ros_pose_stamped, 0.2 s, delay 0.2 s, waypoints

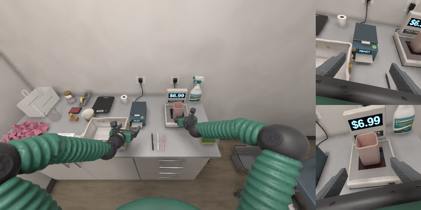R 666 -165 276, 82 8 -57, 10 -100 1, 102. L 551 171 311, 82 -12 -56, -14 -99 0, 104. Base. Head 0 45. Camera 116 0 931, 71 0 -70, 0 -100 0
right_pose: {position: {x: 0.6665, y: -0.1646, z: 0.2764}, orientation: {x: -0.885, y: -0.044, z: -0.464, w: 0.020}}
right_gripper: {position: 0.1018}
left_pose: {position: {x: 0.5512, y: 0.1713, z: 0.3113}, orientation: {x: 0.880, y: -0.061, z: 0.469, w: 0.033}}
left_gripper: {position: 0.1042}
base: {forward: 0.0000, left: 0.0000, turn_left: 0.000}
head: {pan: 0.000, tilt: 0.779}

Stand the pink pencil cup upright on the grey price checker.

right_pose: {position: {x: 0.5767, y: -0.1665, z: 0.2931}, orientation: {x: -0.884, y: -0.068, z: -0.461, w: 0.036}}
left_pose: {position: {x: 0.5506, y: 0.1706, z: 0.3118}, orientation: {x: 0.880, y: -0.055, z: 0.470, w: 0.030}}
base: {forward: 0.0004, left: 0.0000, turn_left: 0.000}
head: {pan: 0.019, tilt: 0.788}
